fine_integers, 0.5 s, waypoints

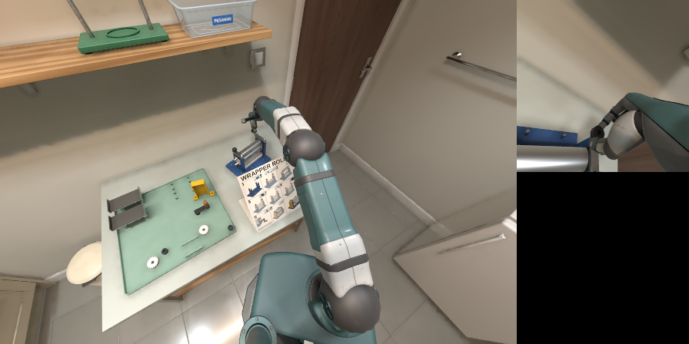R 728 370 198, -1 0 -100, 89 46 -1, 9, tips 15 31 124, 15 64 125, 7 45 62. Base. Camera 13 189 803, 59 13 -80, 21 -98 0
72788,36970,19781,-16257,-26795,76,905,1540,3060,12388,1512,6422,12505,688,4508,6226,0,0,0

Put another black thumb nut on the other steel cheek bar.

75136,35499,18140,-16640,-26633,-17,0,1607,3759,12202,1603,5628,12282,688,4511,6218,-3,0,3
